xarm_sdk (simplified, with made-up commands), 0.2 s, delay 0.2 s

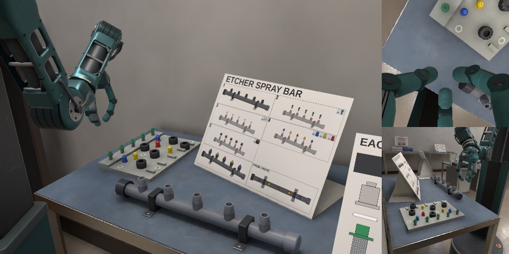R 452 14 193, 0 0 -100, -30 -95 0, 23, tips 0 -20 152, 17 10 152, -17 10 152. Base. Camera -517 -423 556, 92 16 -37, 15 -99 -6
arm.set_servo_cartesian([452.0, 14.1, 193.0, 179.8, -0.2, -17.7])
arm.set_gripper_position(132)
arm.move_thumb(0.0, -19.9, 152.5)
arm.move_index(16.8, 9.7, 152.2)
arm.move_middle(-17.3, 10.0, 152.2)
base.move(0.0, 0.0, 0.0)

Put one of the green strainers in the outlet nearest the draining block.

arm.set_servo_cartesian([451.8, 12.2, 193.0, 179.9, -0.2, -17.7])
arm.set_gripper_position(133)
arm.move_thumb(0.0, -19.8, 152.4)
arm.move_index(17.0, 10.2, 152.3)
arm.move_middle(-17.7, 10.0, 152.4)
base.move(23.8, 0.3, 0.8)
